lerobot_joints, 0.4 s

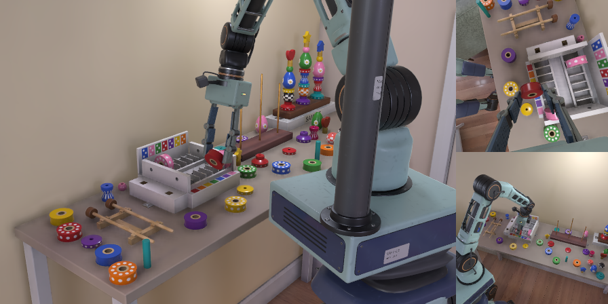R joints 0 33 1 108 18 47 55, 474 75 119, -10 23 -97, 92 39 0, 52. Torso joints 379. Base. Camera -613 630 591, 82 -44 -36, -47 -88 1
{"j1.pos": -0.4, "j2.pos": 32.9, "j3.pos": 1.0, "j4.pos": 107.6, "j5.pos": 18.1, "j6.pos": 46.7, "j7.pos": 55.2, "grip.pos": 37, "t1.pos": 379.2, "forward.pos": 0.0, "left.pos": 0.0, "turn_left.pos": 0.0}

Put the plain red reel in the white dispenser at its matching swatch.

{"j1.pos": 8.4, "j2.pos": 39.9, "j3.pos": 7.6, "j4.pos": 99.2, "j5.pos": 28.1, "j6.pos": 58.7, "j7.pos": 46.9, "grip.pos": 33, "t1.pos": 379.2, "forward.pos": -0.1, "left.pos": -0.3, "turn_left.pos": 0.0}
